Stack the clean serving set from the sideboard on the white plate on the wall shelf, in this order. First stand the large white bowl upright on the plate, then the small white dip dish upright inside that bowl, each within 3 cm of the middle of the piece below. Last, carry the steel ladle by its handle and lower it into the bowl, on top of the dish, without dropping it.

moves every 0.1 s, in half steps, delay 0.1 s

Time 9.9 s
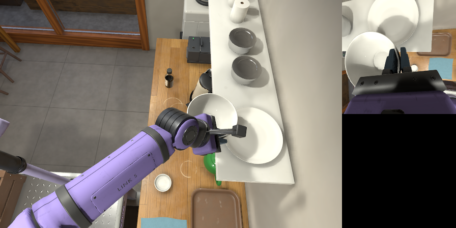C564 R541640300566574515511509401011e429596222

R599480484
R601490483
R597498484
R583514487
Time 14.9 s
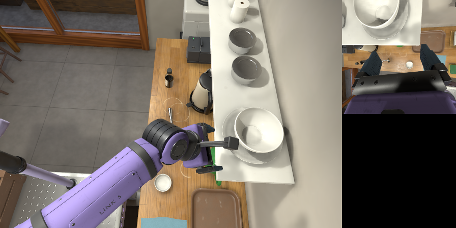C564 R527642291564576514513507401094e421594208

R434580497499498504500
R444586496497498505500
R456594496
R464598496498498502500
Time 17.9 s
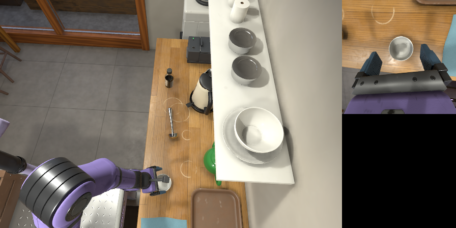C564 R494755287555583511519500402094e446612261

hold
R509522502
R518546506
R522560507
R519558504
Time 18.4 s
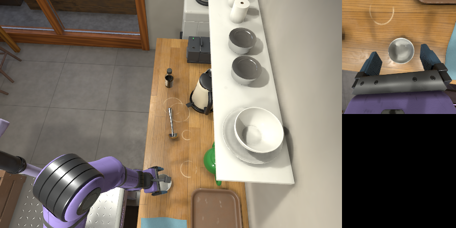C564 R496760288555583511519500402094e451616265

R517548502
R511534502
R502516502
hold
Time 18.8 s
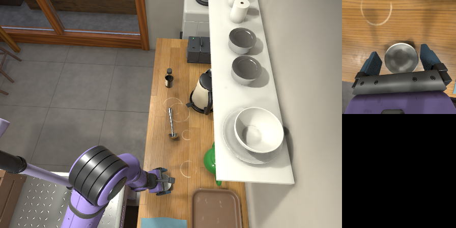C564 R500771288555583511519500402094e462626272

R498498498
hold
hold
hold
R498498500498500500496
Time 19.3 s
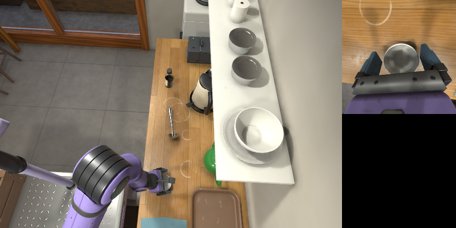C564 R500771288555583511519500402094e462626272

hold
R498498498500500500496
R498498498
R498498498500500500496
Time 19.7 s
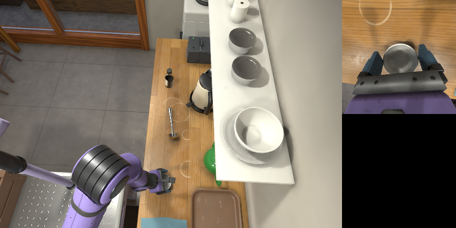C564 R500771288555583510519500402086e462626272

hold
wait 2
R498498500500500498496
hold
hold
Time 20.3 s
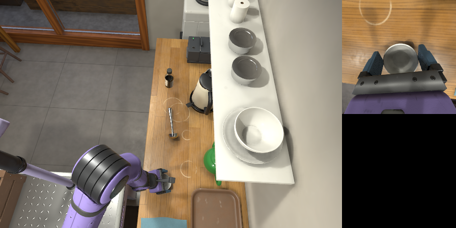C564 R500771289555583510519500402084e462626272

hold
R500474498e478478486
R500446498e458456469
R500422500e440440452
R502408502500498500500e427436443
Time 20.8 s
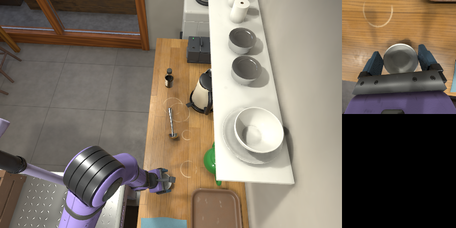C564 R500766288555583510519500402084e457622269

R507398503e418436437
R509394504e415442435
R512402506e423454442
R512408508e441462442
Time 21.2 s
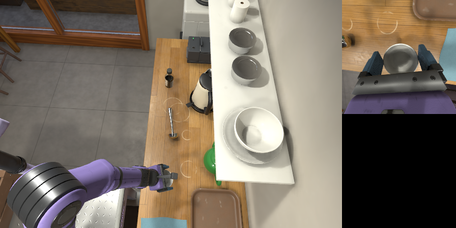C564 R502742289555583511520500402084e437606253

R512412506e471466427
R513404505e487466409
R513400503e487470409
R513394505500498500500e481476416
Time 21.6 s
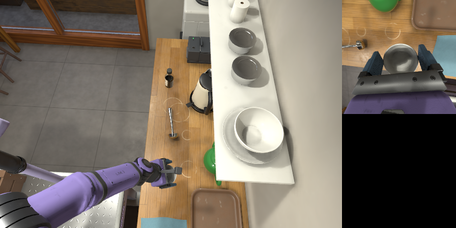C564 R505725291555583511520500402084e433600240

R514392507
R514390507
R516390507
R516388507
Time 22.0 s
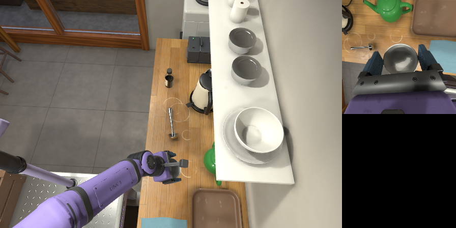C564 R508702292555583511520500402084e428596223

R516388507500498500500
R514390507
R516390507
R521390510
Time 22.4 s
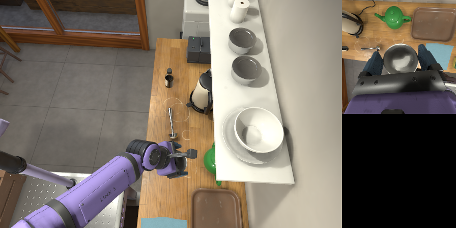C564 R512678294555583512521500402084e423594213

R525392511
R534396513
R544402514
R555410518500498498500
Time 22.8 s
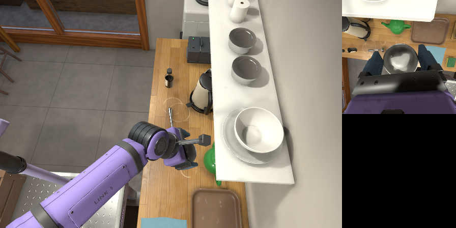C564 R518654296555583512521500402084e423594212

R567418522
R580432525
R590446527
R596462527
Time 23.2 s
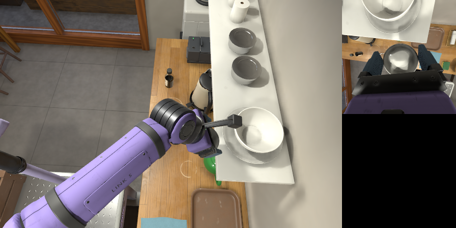C564 R536636301555583512522500403084e433597225

R603476530e569530577
R601490530
R601504530
R596528523
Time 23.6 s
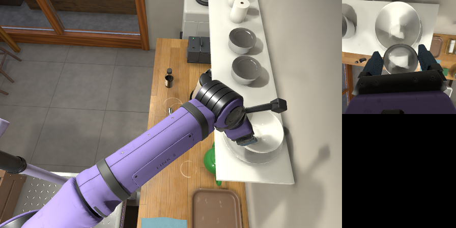C564 R556632307555583512522499403084e445602237

R581552521
R551564515
R527568508
R509560502500500500500
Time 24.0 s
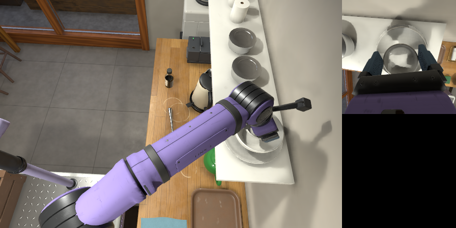C564 R574644312555583512522499402084e460611247

R500544500
R498520498
R496504499
hold
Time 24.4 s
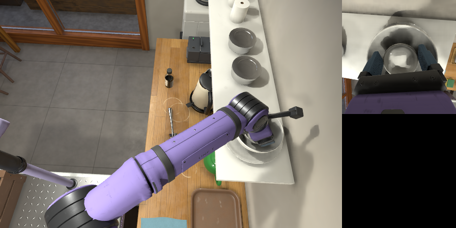C564 R575652312555583512522499403084e460611247

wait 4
R495496497
hold
R498496498
hold
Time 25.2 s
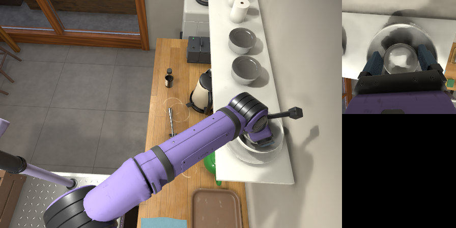C564 R575652312555583512522499403084e460611247

hold
R498500498
R497506497
R497508497
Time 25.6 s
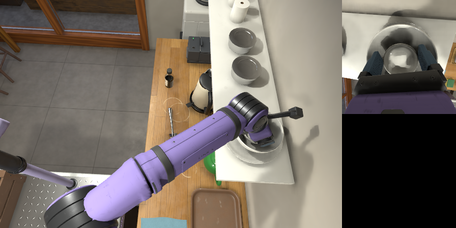C564 R575652312555583512522499403084e460611247

R498508498
R496508499
R496510499
R498508498
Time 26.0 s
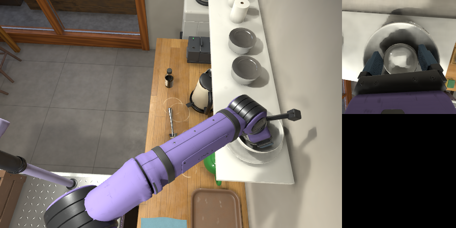C564 R575655312555583512522499403084e460611247

R498508498e498502509
R498498498e500500502
Re503500497
R500498498
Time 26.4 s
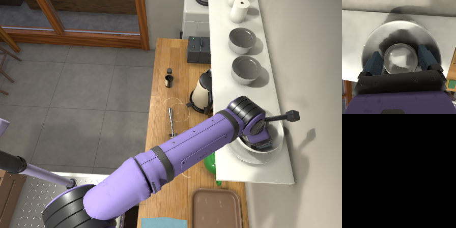C564 R575655312555583512522499402084e460611247

hold
hold
hold
R498498500500500500510
R498498500500500500506
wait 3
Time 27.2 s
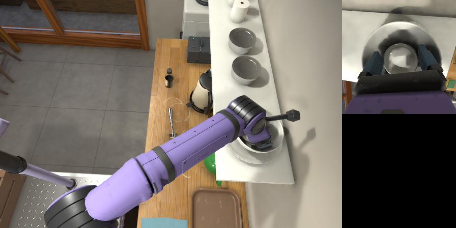C564 R575655312555583512522499403084e460611247

hold
hold
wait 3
R496494499
R496488499
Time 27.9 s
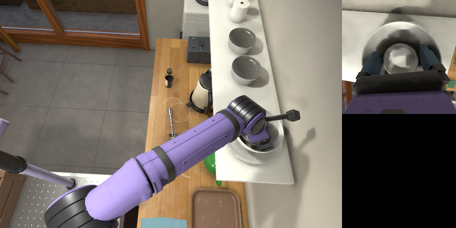C564 R575655312555583512522499402090e460611247

R495474497
R493452497
R491432498
R491420498
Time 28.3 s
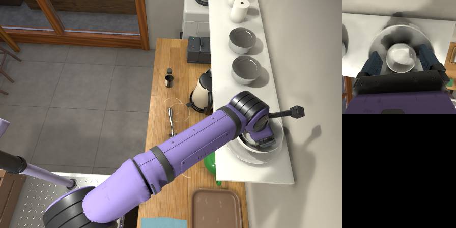C564 R574648312555583512522499403090e460610247

R493428497
R495460497
hold
hold
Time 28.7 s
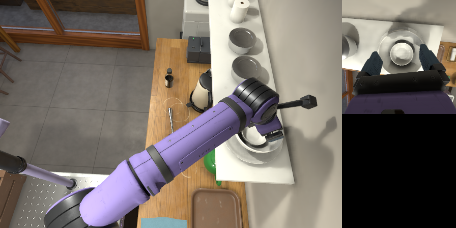C564 R574637311555583512522499403090e461610246

hold
hold
R474492502500500500496
R451488509
R429484522502492498496
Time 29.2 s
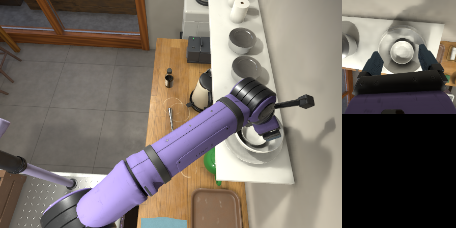C564 R570636312555583512522499402086e459610246

R422490534502484498500
R413490549502478500496
R409496560500474500500
R406502565500474500496e459486493
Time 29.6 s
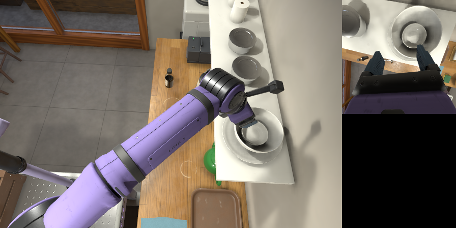C564 R553634321553582520534500406078e450605241

R405508567502472500500e462488496
R411518568502472500496
R415530567502472500500
R421544565502472500496
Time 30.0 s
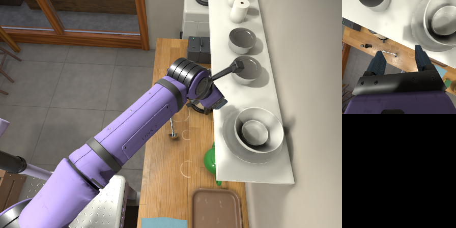C564 R534638336549582531553501415070e442602240

R428556564502472500500
R440570559504474499496
R449582555504472499500
R462592548502472498496
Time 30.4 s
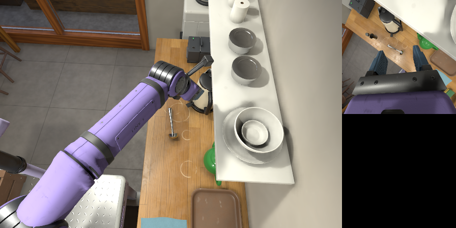C564 R519654351540581543572502430062e441602242

R473596541502474498500
R476602540502472500496e541518519
R482602537502472500500e568524509
R487602534502472500496e583530506
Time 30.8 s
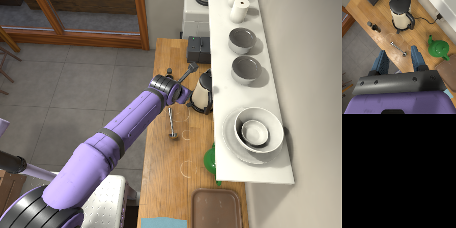C564 R514677360532580551584501446054e449606246

R485602532502472500500e590536506
R485602532502472498496e591544510
R485602534504472499500e592552516
R485602534502472500496e590560518
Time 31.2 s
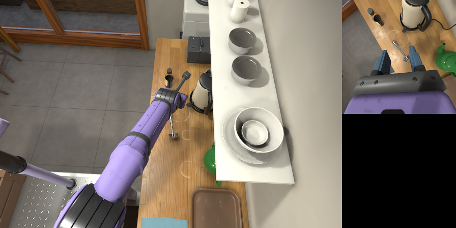C564 R512697367522579557593501462046e464613248

R485602534502472500500e591568522
R485602534502472500496e589576523
R485600532502474500500e589584521
R485600532504474499496e589594521
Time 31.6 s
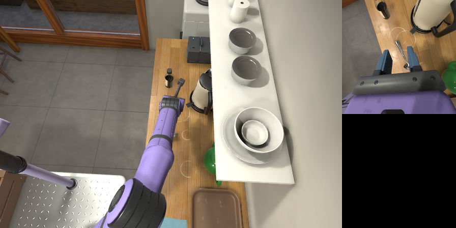C564 R509720374510578561598501483038e483627253

R487602532503472497500e588608519
R486598530502474498500e588618515
R486586528502476500500e583626506
R488572521502480500500e574624500
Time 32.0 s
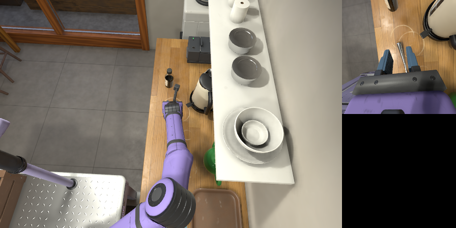C564 R506742381498577563600500502034e502650257

R491556516502486500500e562618492
R494528510502492500497e537578493
R498508502
hold
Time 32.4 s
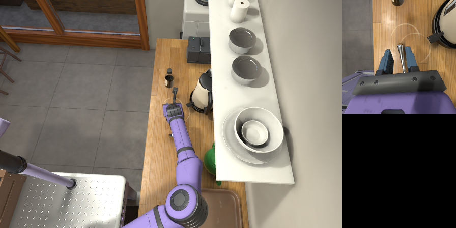C564 R505752385493577564599500512031e515673257

hold
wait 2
R497520505
R497544513500498500500e506542517
R497560521e509568523
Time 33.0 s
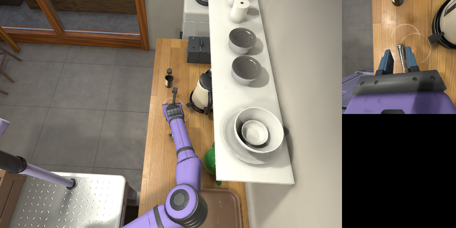C564 R504755386492577564599500512031e515677259

R498564527500498500500e510580524
R495558530e506578525
R495548530e501572522
R496538526e500566518
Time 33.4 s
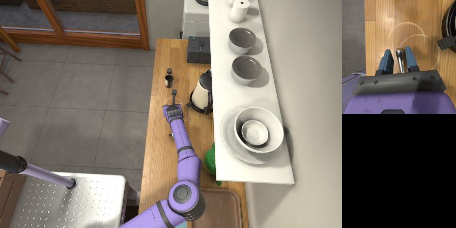C564 R504769392491577563599500513031e517694264

R496528519e502560510
R498512509e503536503
R498502502
hold
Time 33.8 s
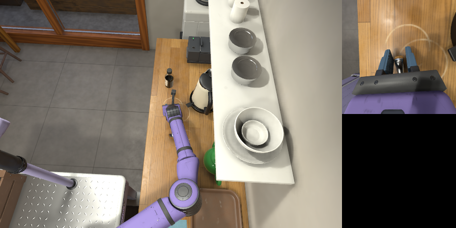C564 R503774395491577563599500513031e517702265

hold
R498498498500500500469
hold
hold
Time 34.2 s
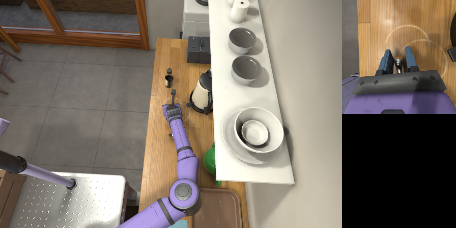C564 R503774395491577563599500513021e517702265

hold
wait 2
R497486497508500500500
R497474495516500500500
R498462492523500503500
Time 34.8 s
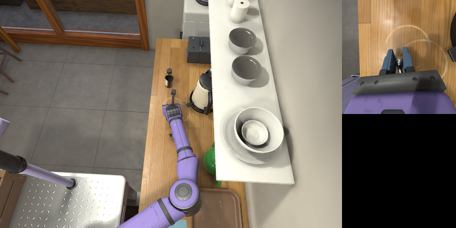C564 R503773395491576565599500513019e517702265

R500456492528500504500
R501448487532500505500e522498454
R500442482534498505500e528518444
R499440478536498504500e534552433
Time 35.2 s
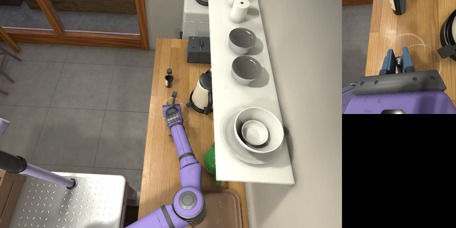C564 R504763393490558581599500513019e523701253

R499438476538500506500e532588427
R502432471538500506500e528608424
R503426467538500506500e517610430
R505424466536500506500e507604439
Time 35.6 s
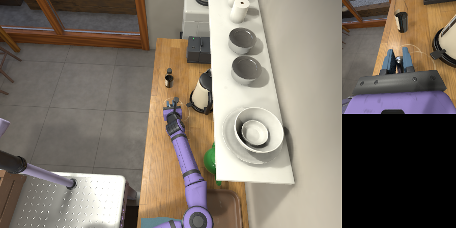C564 R504751389488537592599500513019e528716242

R505420468534500505500e501588451
R510408473521506501500
R514398480508510500500
R515392484502512500500
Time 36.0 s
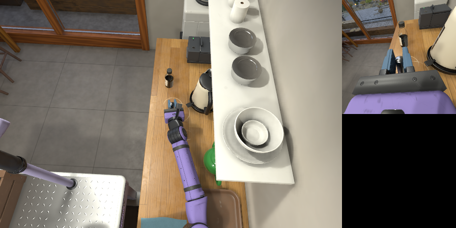C564 R506733382489515598599500511019e529732231

R515392484500514500500e507454494
R515388484500514500500e507448496
R515390484500512500500e505442497
R517390484500512500500e503436497
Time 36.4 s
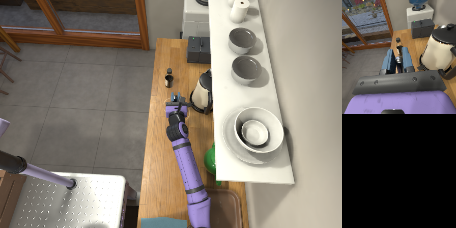C564 R510710379498514599600500502019e531722229

R517390484500512500500e502432498
R515392484500512498500e500430498
R515388484500514498500e498426498
R515390484500514500500e496424499
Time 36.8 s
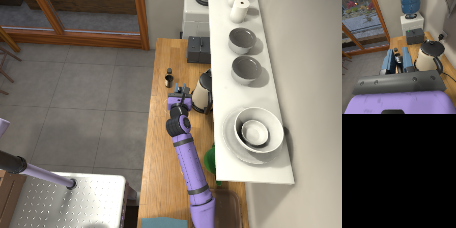C564 R514686375507514599600500493019e531707229

R515390484500512500500e491422498
R517388484500512500500e489422498
R517390484500514500500e485422499
R515390484500514500500e484422500
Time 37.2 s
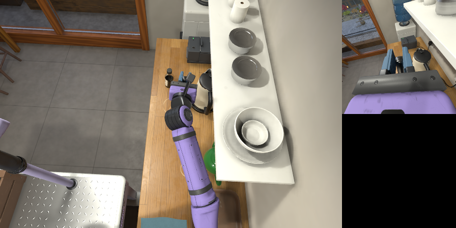C564 R519660372518514597598500482019e529686228

R513392485500512500500e480426501
R515388484500512500500e478426501
R517388484500514498500e474428502
R524390480500514498500e473432500
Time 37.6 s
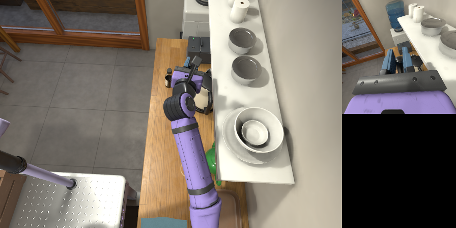C564 R523639369526514596597500474019e525674228

R532396476500514500500e475438498
R547404471502514500500e478448495
R558414466500512500500e480458494
R573428461500510500500e488472491
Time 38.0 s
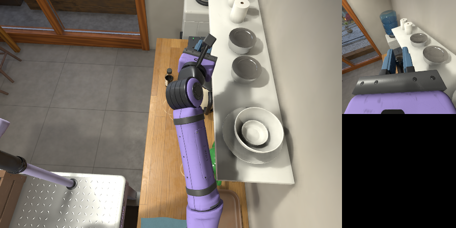C564 R533615363537514592593499463019e519658228

R581444459500510500500e494484491
R591464459502508500500e502498489
R595476458502508500500e506504488
R599490457500508500500e508510490
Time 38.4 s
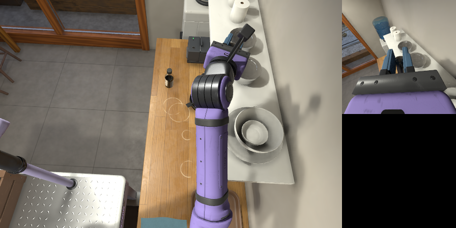C564 R552605354542514590590500457019e519657225

R599496457500508500500e508512492
R603500456500508500500e509514494
R597506457500508500500e508516498
R588526463498508500500e512522497
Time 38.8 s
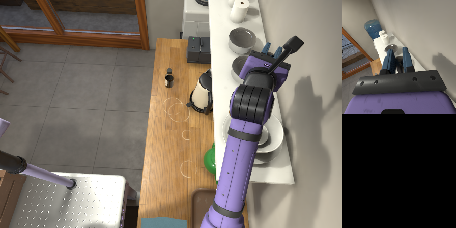C564 R572604346547514587588500453019e520659224

R574550475495506503500e515530494
R545570490491504504500e517534492
R519576502489502505500e516532488
R503566505491500506500e512526491
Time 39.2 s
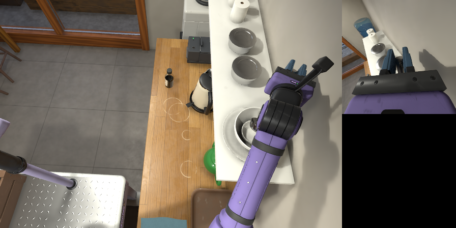C564 R588617341550519585586499449019e524667222

R499548504493500506500e509518494
R498526502
hold
hold
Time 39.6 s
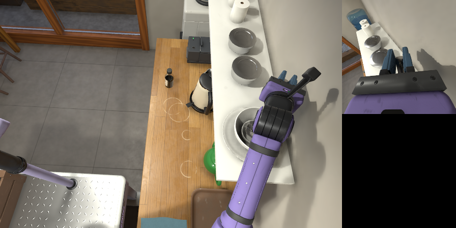C564 R589626342549524584586500449019e525670221

hold
R498500498498500500500
R498504500496500501500
R498508502497500503500
R498508502497500503500
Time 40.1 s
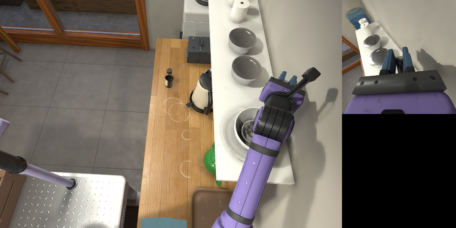C564 R589627342549525583586500449019e525669222

R498508500496500501500
R496508501496500501500
R498508500497500503500
R498508502497500503500
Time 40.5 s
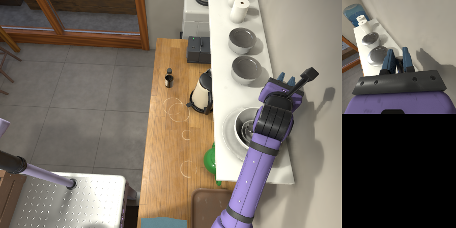C564 R589630342549528583586500449019e525669222

R498510502496500501500
R498510500496500501500
R498510498
R498508498
